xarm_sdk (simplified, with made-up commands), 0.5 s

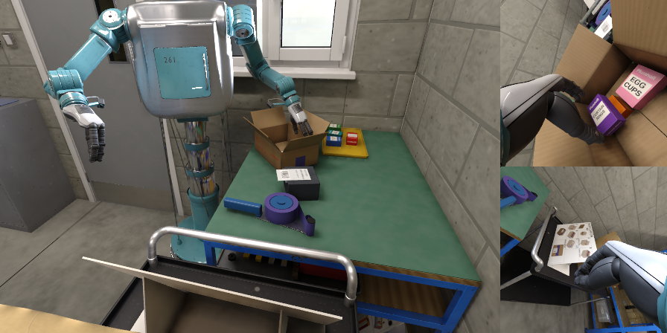R 584 -182 1092, 35 -3 -94, 66 71 22, 0, tips 15 41 124, 22 51 125, 5 50 125. L 175 475 937, -7 25 -97, -96 -29 0, 85, tips 15 3 124, 21 -96 126, 4 -96 125. Base. Camera 1249 176 1409, -87 6 -49, 8 100 -3
right.set_servo_cartesian([584.2, -181.9, 1092.0, 166.6, 15.4, 133.5])
right.set_gripper_position(0)
right.move_thumb(14.7, 40.6, 124.4)
right.move_index(21.6, 50.6, 125.5)
right.move_middle(4.5, 49.7, 125.2)
left.set_servo_cartesian([175.3, 474.6, 937.2, -179.8, 15.1, -73.3])
left.set_gripper_position(749)
left.move_thumb(15.2, 3.1, 124.5)
left.move_index(21.1, -96.5, 125.6)
left.move_middle(4.4, -96.4, 125.3)
base.move(0.0, 0.0, 0.0)

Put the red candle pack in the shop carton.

right.move_thumb(15.5, 43.4, 123.8)
right.move_index(21.2, 47.9, 124.5)
right.move_middle(4.6, 49.3, 124.6)
left.set_servo_cartesian([175.8, 474.8, 961.6, -179.9, 15.1, -73.3])
left.set_gripper_position(750)
left.move_thumb(15.3, 3.1, 124.5)
left.move_index(21.1, -96.4, 125.6)
left.move_middle(4.4, -96.6, 125.3)
base.move(-0.1, 0.0, 0.0)
